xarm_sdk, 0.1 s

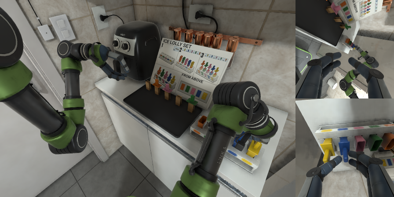R 620 -96 1047, 40 15 -90, -25 97 5, 15, tips 0 -15 145, 12 17 146, -12 16 147. L 385 309 1203, 51 -62 -60, 43 -43 80, 17, tips 0 18 145, 12 -17 147, -12 -17 147. Base. Camera 218 -169 1489, 36 66 -66, 83 -54 -9
right.set_servo_cartesian([619.6, -96.1, 1047.4, 177.1, 25.2, -166.8])
right.set_gripper_position(101)
right.move_thumb(0.0, -15.3, 144.6)
right.move_index(11.5, 17.0, 145.9)
right.move_middle(-11.5, 16.5, 146.8)
left.set_servo_cartesian([384.8, 308.7, 1203.4, 127.1, 2.7, 41.4])
left.set_gripper_position(117)
left.move_thumb(0.0, 17.6, 145.4)
left.move_index(11.5, -16.8, 146.7)
left.move_middle(-11.5, -16.8, 146.7)
base.move(0.0, 0.0, 0.0)

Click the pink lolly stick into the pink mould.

right.set_servo_cartesian([613.2, -90.8, 1097.7, 177.2, 24.6, -164.8])
right.set_gripper_position(139)
right.move_thumb(0.0, -18.9, 145.5)
right.move_index(11.5, 18.0, 146.9)
right.move_middle(-11.5, 18.9, 146.8)
left.set_servo_cartesian([383.8, 308.7, 1203.5, 127.1, 2.7, 41.4])
left.set_gripper_position(116)
left.move_thumb(0.0, 17.7, 145.4)
left.move_index(11.5, -16.1, 146.7)
left.move_middle(-11.5, -16.9, 146.7)
base.move(-0.1, 0.0, 0.0)
